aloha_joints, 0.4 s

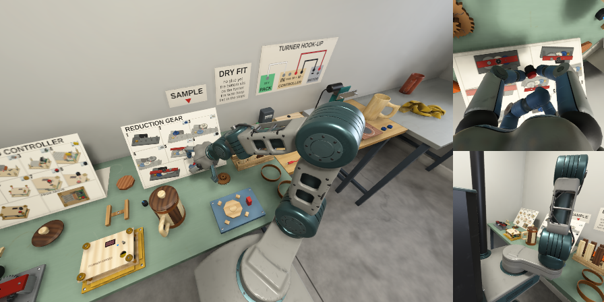R joints 61 -92 -1 133 1 6 -16, 522 79 139, 58 33 -74, 47 61 64, 33, tips 0 -20 157, 34 0 161, 0 32 158, 24 0 98. Torso joints 574. Base. Camera 15 133 698, 65 -26 -71, -37 -93 0
[1.060, -1.609, -0.020, 2.329, 0.022, 0.098, -0.285, 0.21, 0.000, -0.020, 0.157, 0.034, 0.000, 0.161, 0.000, 0.032, 0.158, 0.024, 0.000, 0.098, 0.574, 0.000, 0.000, 0.000]

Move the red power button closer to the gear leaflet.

[1.051, -1.633, -0.029, 2.350, 0.032, 0.085, -0.259, 0.20, 0.000, -0.018, 0.156, 0.027, 0.000, 0.159, 0.000, 0.032, 0.158, 0.024, 0.000, 0.098, 0.574, 0.000, 0.000, 0.000]
